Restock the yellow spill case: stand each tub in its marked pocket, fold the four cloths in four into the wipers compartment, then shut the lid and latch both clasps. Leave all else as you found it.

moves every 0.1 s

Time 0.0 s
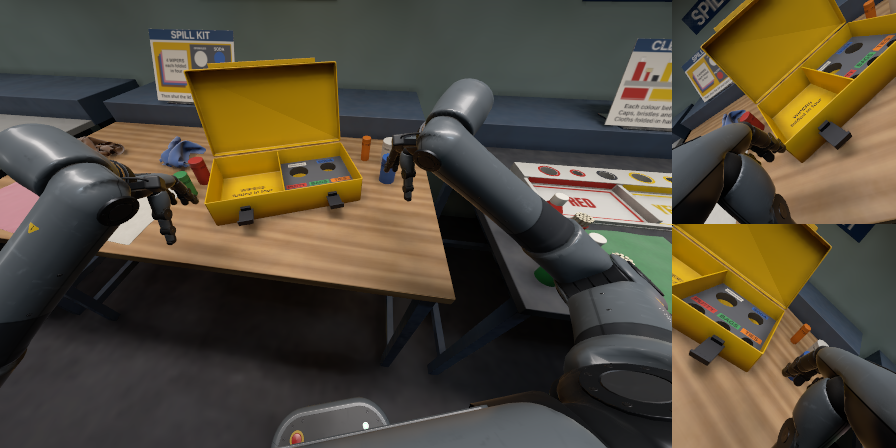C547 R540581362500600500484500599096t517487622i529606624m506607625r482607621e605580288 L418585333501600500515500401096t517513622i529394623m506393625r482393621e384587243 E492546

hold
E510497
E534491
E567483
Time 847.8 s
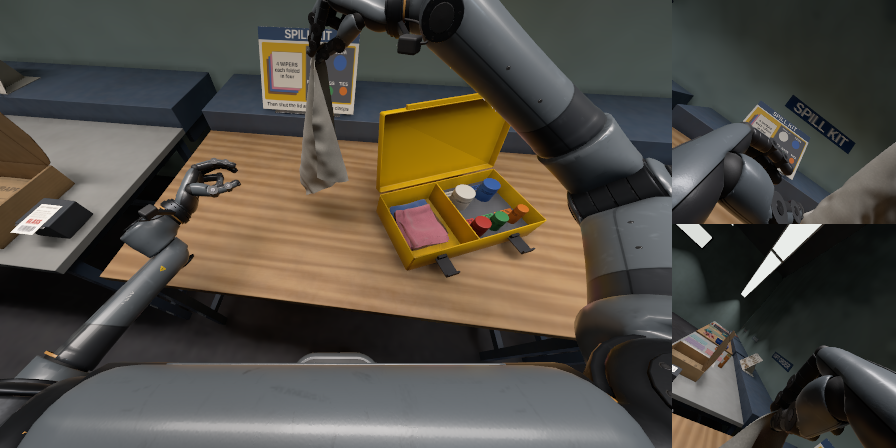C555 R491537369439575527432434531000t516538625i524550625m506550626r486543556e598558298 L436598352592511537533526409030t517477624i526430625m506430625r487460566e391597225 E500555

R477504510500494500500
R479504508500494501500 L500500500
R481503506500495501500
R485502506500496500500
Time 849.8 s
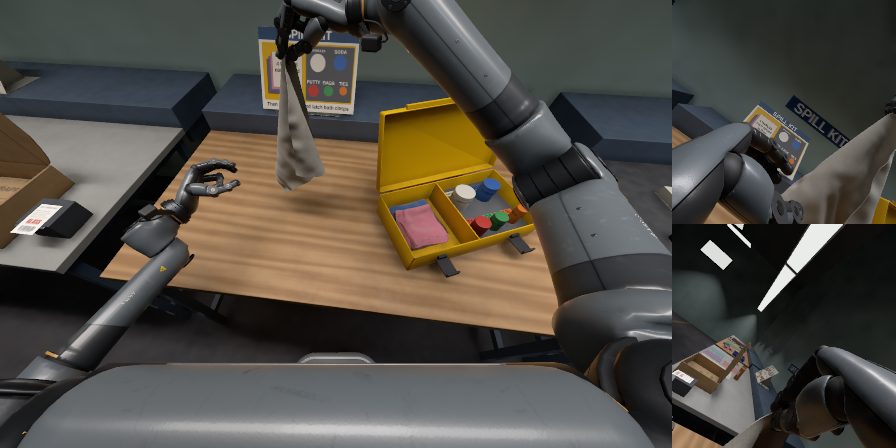C555 R477539375436574519429433521000t516538625i524550625m506550626r486543556e583558305 L436598352592511537533526409030t517477624i526430625m506430625r487460566e391597225 E500555

hold
hold
hold
hold
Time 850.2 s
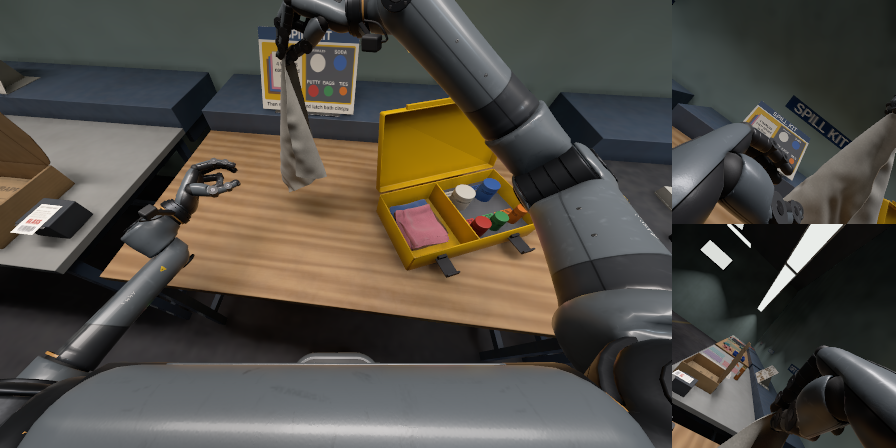C555 R477539375436574519429433521000t516538625i524550625m506550626r486543556e583558305 L436598352592511537533526409030t517477624i526430625m506430625r487460566e391597225 E500555

hold
hold
hold
hold
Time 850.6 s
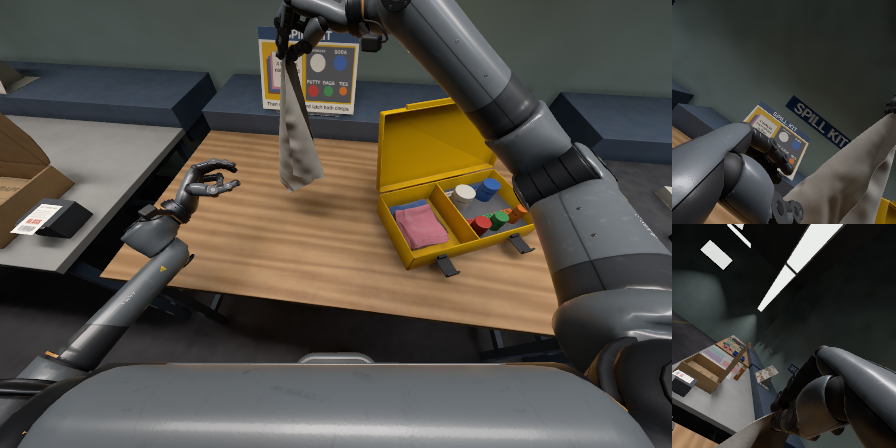C555 R477539375436574519429433521000t516538625i524550625m506550626r486543556e583558305 L436598352592511537533526409030t517477624i526430625m506430625r487460566e391597225 E500555

hold
hold
hold
hold
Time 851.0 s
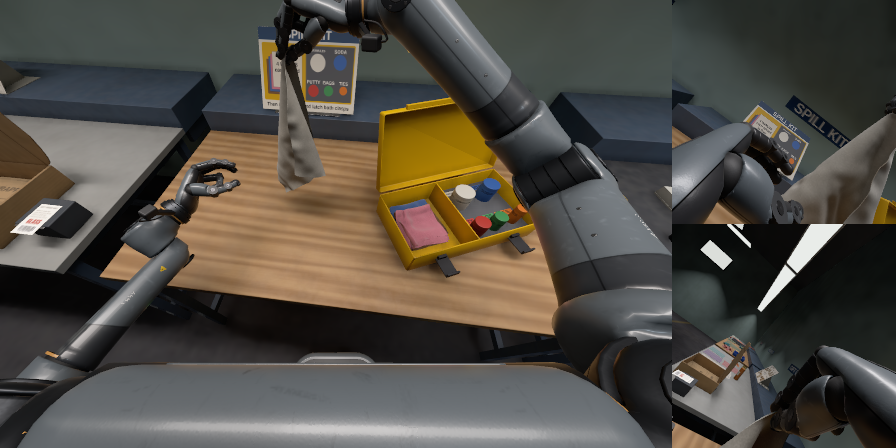C555 R477539375436574519429433521000t516538625i524550625m506550626r486543556e583558305 L436598352592511537533526409030t517477624i526430625m506430625r487460566e391597225 E500555

hold
hold
hold
hold
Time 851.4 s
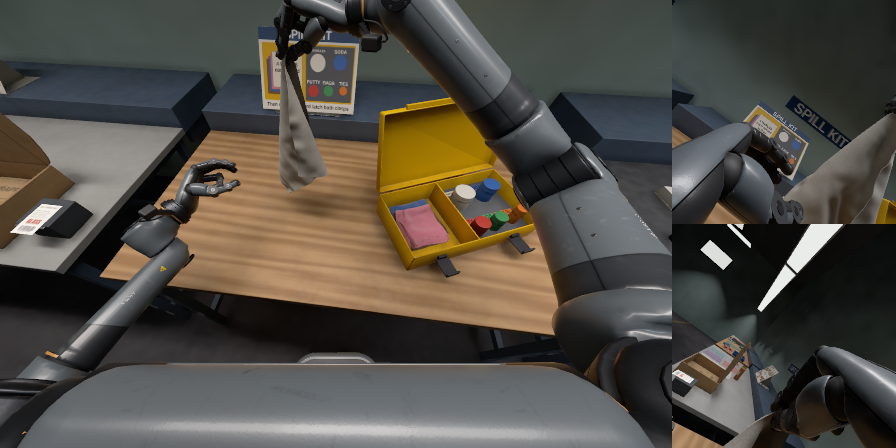C555 R477539375436574519429433521000t516538625i524550625m506550626r486543556e583558305 L436598352592511537533526409030t517477624i526430625m506430625r487460566e391597225 E500555

hold
hold
hold
hold
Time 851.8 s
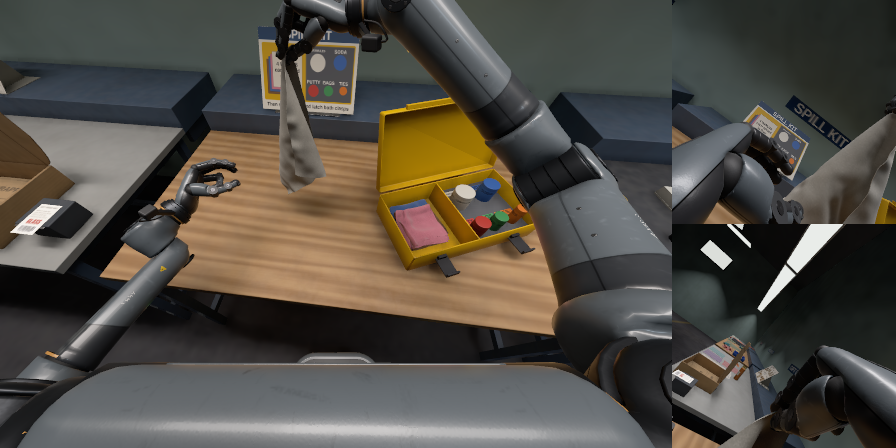C555 R477539375436574519429433521000t516538625i524550625m506550626r486543556e583558305 L436598352592511537533526409030t517477624i526430625m506430625r487460566e391597225 E500555

hold
hold
hold
hold
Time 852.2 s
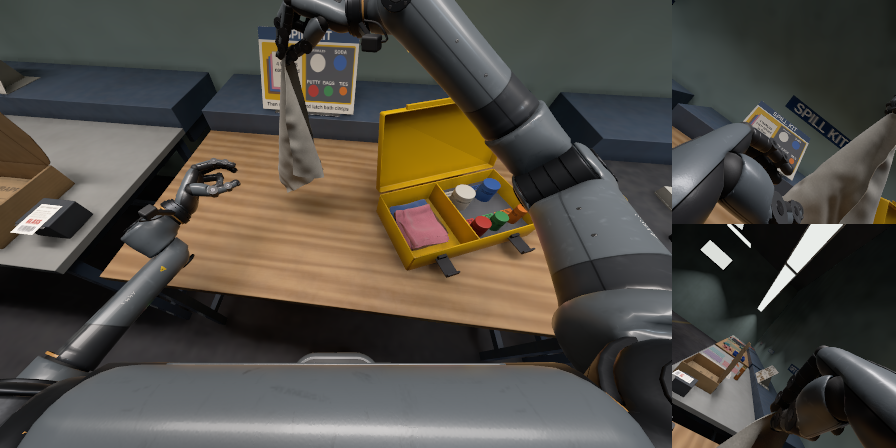C555 R477539375436574519429433521000t516538625i524550625m506550626r486543556e583558305 L436598352592511537533526409030t517477624i526430625m506430625r487460566e391597225 E500555

hold
hold
hold
hold
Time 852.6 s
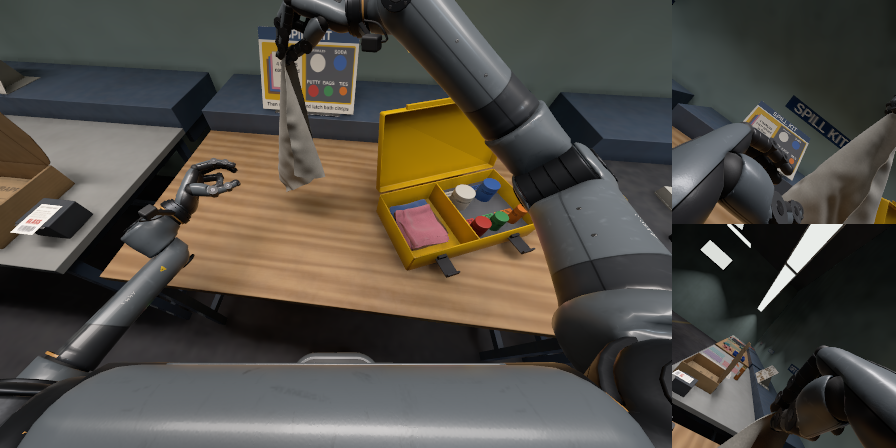C555 R477539375436574519429433521000t516538625i524550625m506550626r486543556e583558305 L436598352592511537533526409030t517477624i526430625m506430625r487460566e391597225 E500555

hold
hold
hold
hold
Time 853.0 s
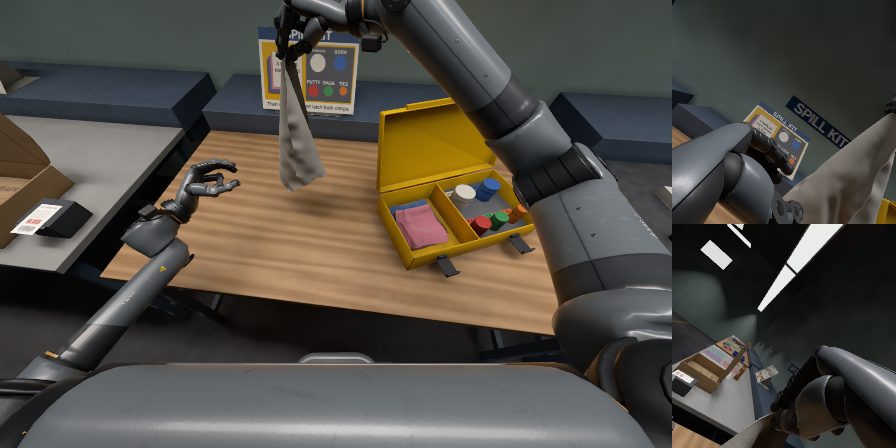C555 R477539375436574519429433521000t516538625i524550625m506550626r486543556e583558305 L436598352592511537533526409030t517477624i526430625m506430625r487460566e391597225 E500555

hold
hold
hold
hold
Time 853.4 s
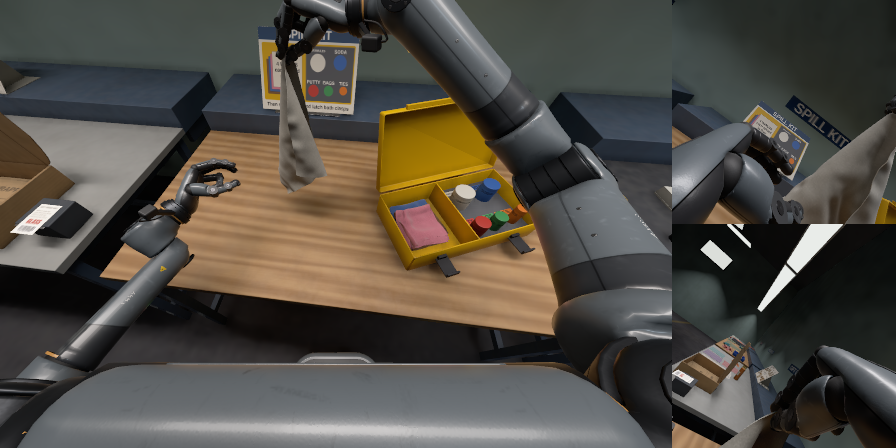C555 R477539375436574519429433521000t516538625i524550625m506550626r486543556e583558305 L436598352592511537533526409030t517477624i526430625m506430625r487460566e391597225 E500555

hold
hold
hold
L505501501499500499500
L510501501498500498500
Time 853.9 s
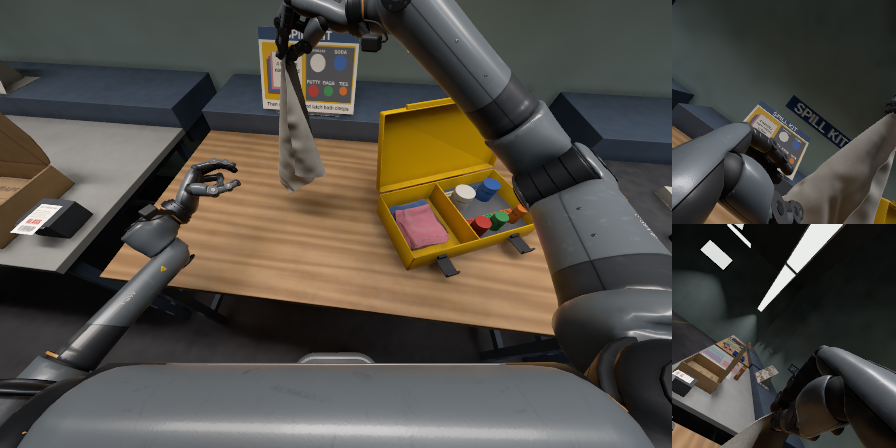C555 R477539375436574519429433521000t516538625i524550625m506550626r486543556e583558305 L436599352592510537533526409030t517477624i526430625m506430625r487460566e391598225 E500555

L516502502497499497500
L520502504497499497500
L522503504497499496500
L522503504496499496500
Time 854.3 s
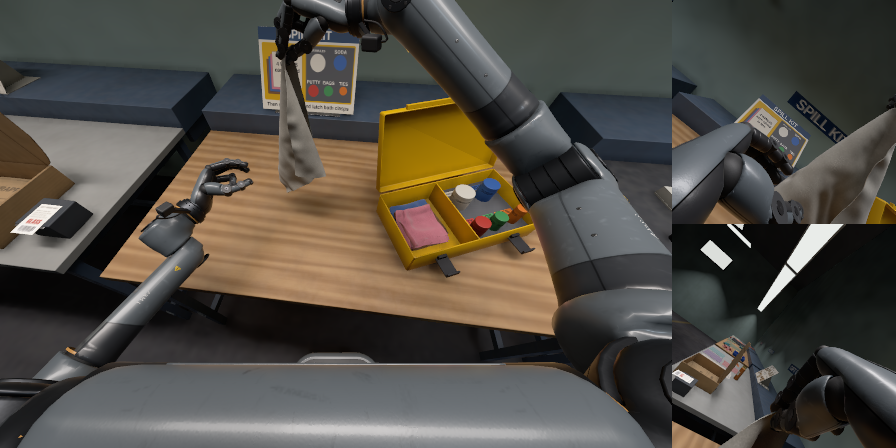C555 R477539375436574519429433521000t516538625i524550625m506550626r486543556e583558305 L445599353593507537535520409030t517477624i526430625m506430625r487460566e394601227 E500555

L523503504496499496500
L523502504496499497500
L523503504497499497500
L522503505497500497500
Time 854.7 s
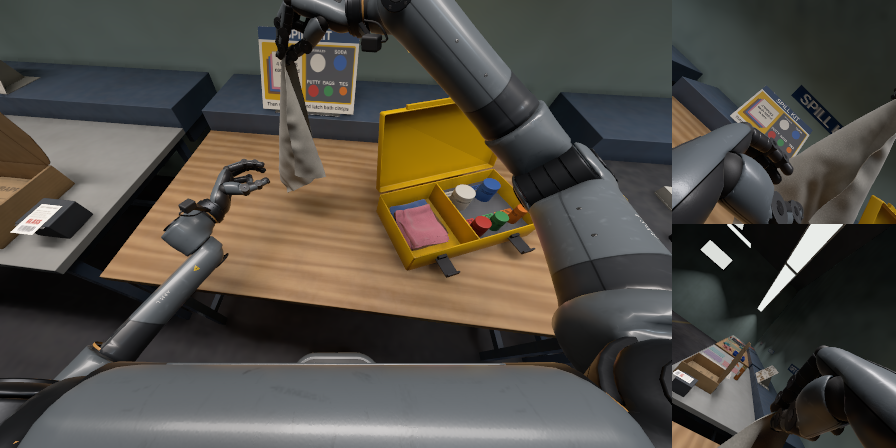C555 R477539375436574519429433521000t516538625i524550625m506550626r486543556e583558305 L454600355592505538537513408030t517477624i526430625m506430625r487460566e398605229 E500555

L519502505
L516501505
L514501505500499500500
L512501504
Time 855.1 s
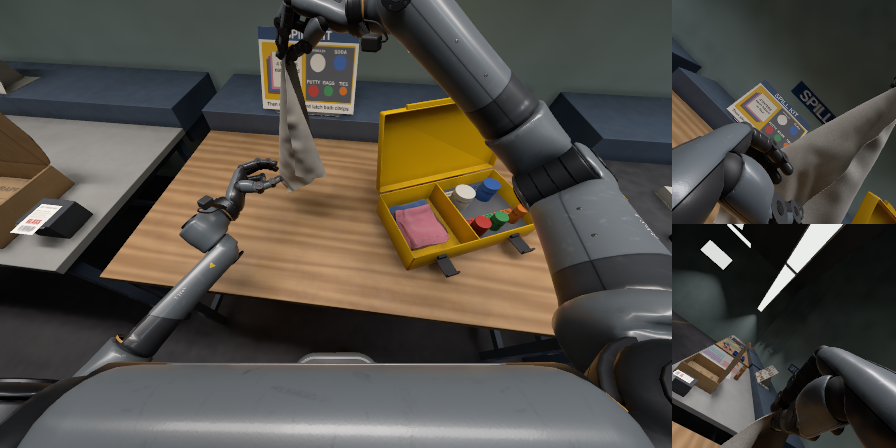C555 R477539375436574519429433521000t516538625i524550625m506550626r486543556e583558305 L462601357593503538537511408030t517477624i526430625m506430625r487460566e402608233 E500555

L512500504
L512500505
L512501505
L511501504
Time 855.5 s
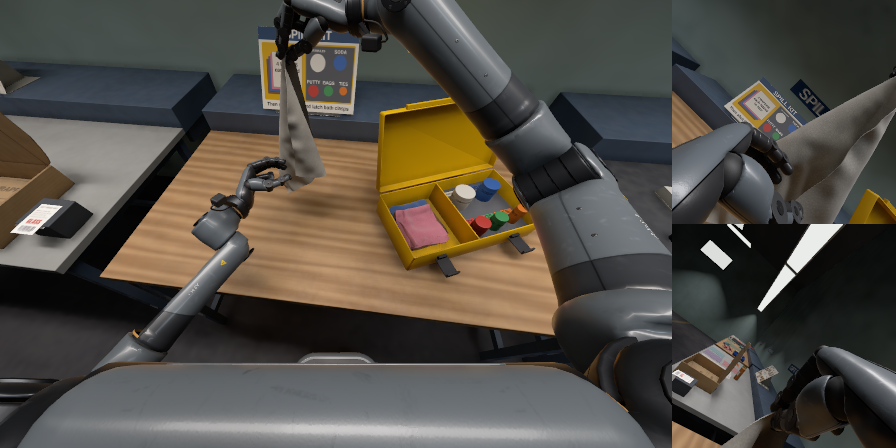C555 R477539375436574519429433521000t516538625i524550625m506550626r486543556e583558305 L467602360592503538538511408030t517477624i526430625m506430625r487460566e405611235 E500555

L512500502
R500500499 L512500501
L512500500
L510500500
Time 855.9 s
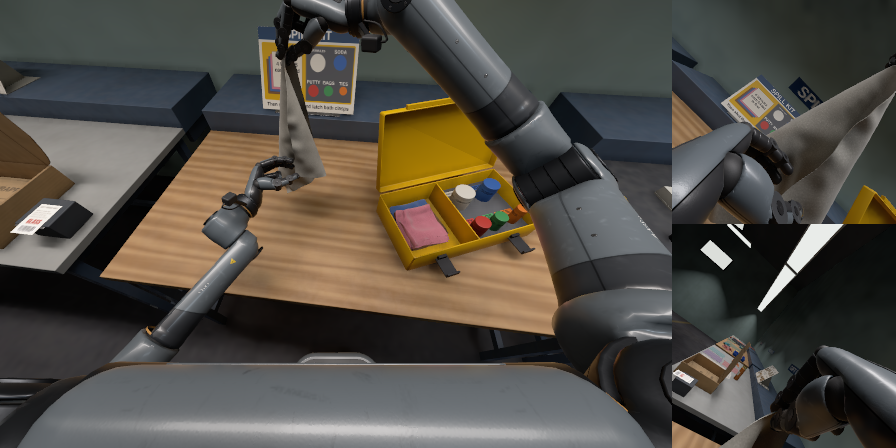C555 R477539374436574519429433521000t516538625i524550625m506550626r486543556e583558305 L473602361592503538538511408030t517477624i526430625m506430625r487460566e409613237 E500555

L509500500
L509500499
L509500499
L508500500
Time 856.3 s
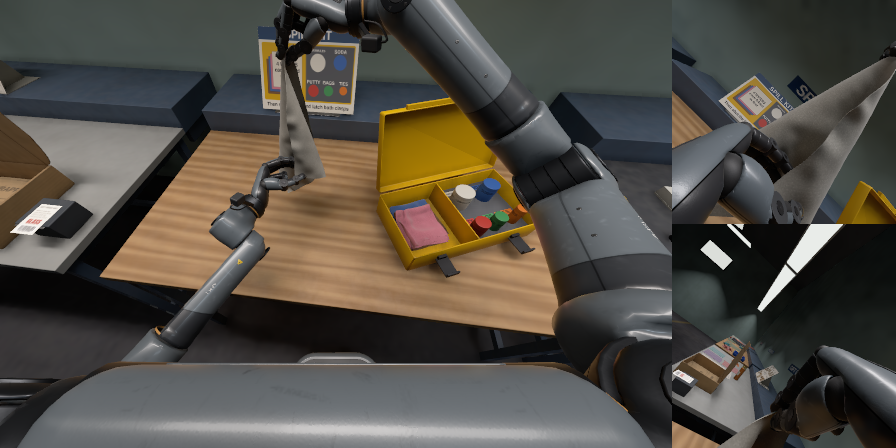C555 R477540374436574519429433521000t516538625i524550625m506550626r486543556e583558305 L477602360592503538538511408030t517477624i526430625m506430625r487460566e412614237 E500555

L505500500
hold
hold
hold
L500500500t500495500i500504500m500503500
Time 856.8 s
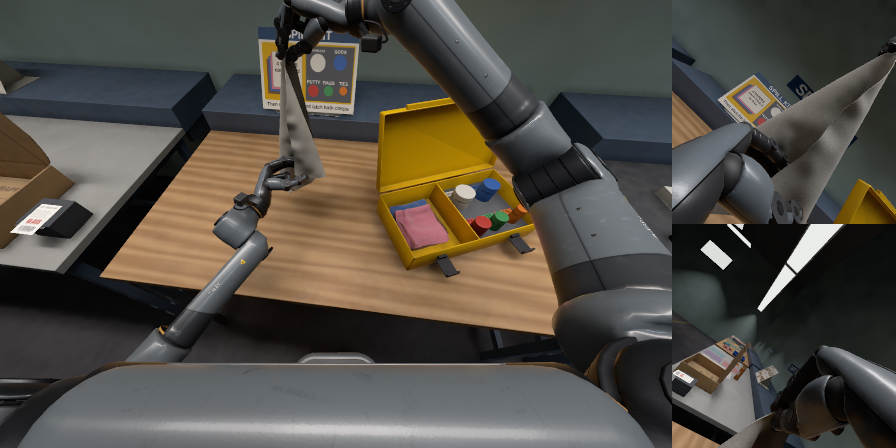C555 R477540374436574519429433521000t516538625i524550625m506550626r486543556e583558305 L478602360592503538538511408029t517476624i526430625m506430625r487460566e412615238 E500555

L500501501t500493500i499506500m500505500
L500502501t500493500i499507500m500505500
Lt500495500i499507500m500505500
L499501500t500495500i499507500m500505500
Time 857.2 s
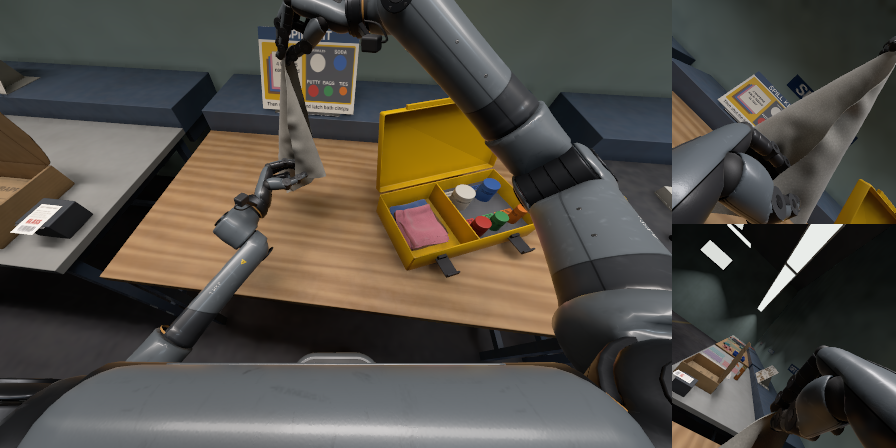C555 R477540374436574519429433521000t516538625i524550625m506550626r486543556e583558305 L478603361592503538538511408016t517469624i525438625m506436625r487460566e413615238 E500555

Lt500495500i499507500m500505500
Lt500495500i499507500m500505500
Lt500495500i499508499m500505500
Lt500495500i499508499m500505500
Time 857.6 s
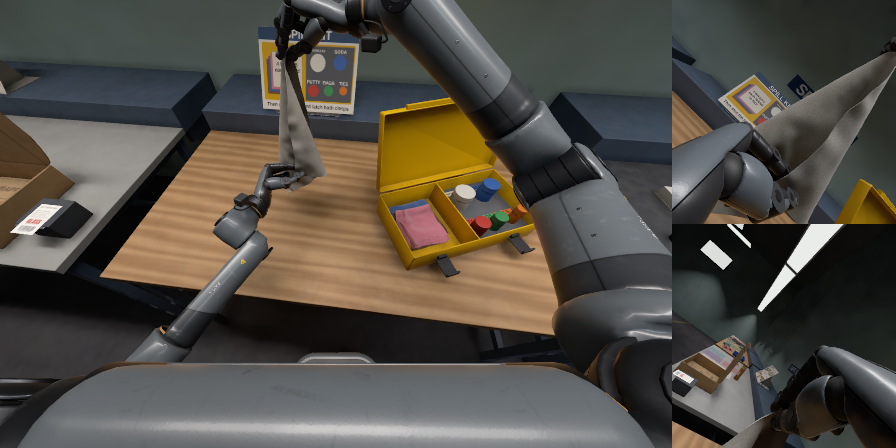C555 R477540374436574519429433521000t516538625i524550625m506550626r486543556e583558305 L478603361592503538538511408001t517463624i524448625m506443625r487460566e413615238 E500555

Lt500494500m500505500
Lt500493500m500505500
Lt500496499i500503499m500506500
Lm500506499
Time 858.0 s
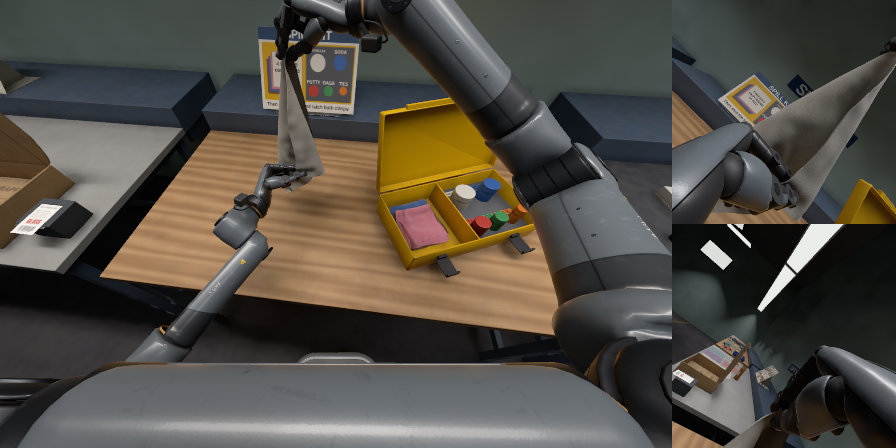C555 R477540374436574519429433521000t516538625i524550625m506550626r486543556e583558305 L478603361592503538538511408000t516463625i524449625m506449625r487460566e413615238 E500555

Lt501487496i499506498m500503498
Lt502480494i499509497m500504497r500500497
Lt503474491i499511495m500507495
Li499512495r500500497
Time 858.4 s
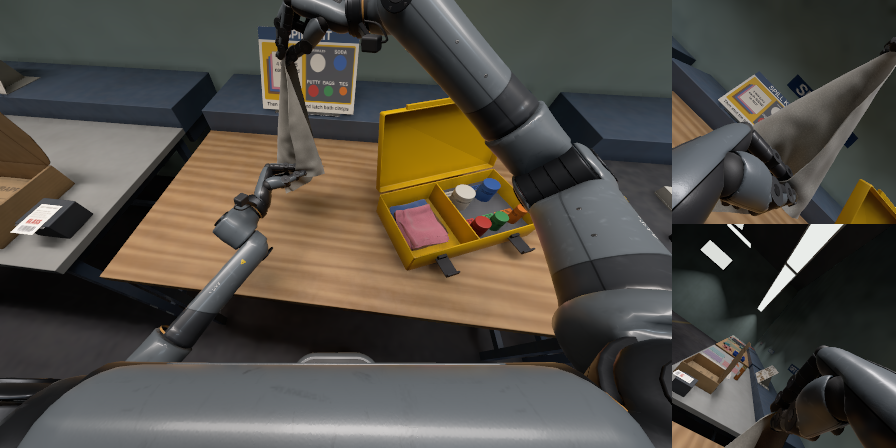C555 R477540374436574519429433521000t516538625i524550625m506550626r486543556e583558305 L478603361592503538538511408000t516460625i524449625m506450624r487460564e413615238 E500555

Lr500500497
Lr500500497
Lr500500497
Lr500500497
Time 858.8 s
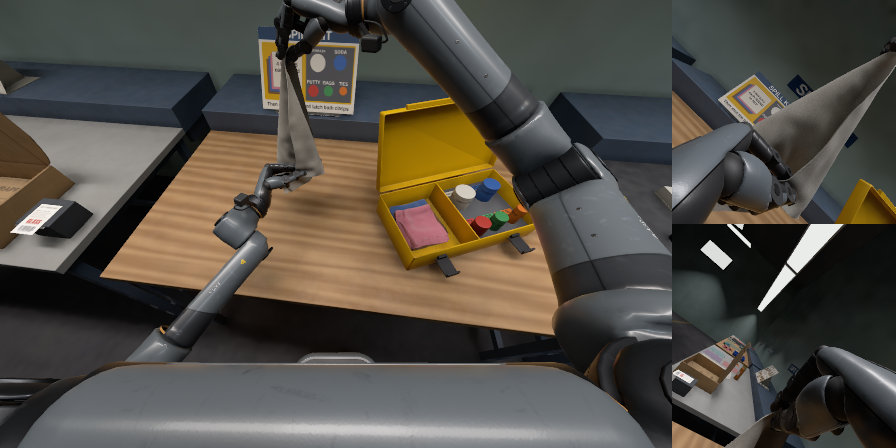C555 R477540374436574519429433521000t516538625i524550625m506550626r486543556e583558305 L478603361592503538538511408000t516460625i524448625m506449624r487460560e413615238 E500555

hold
Lr500499498
hold
Lr500499499
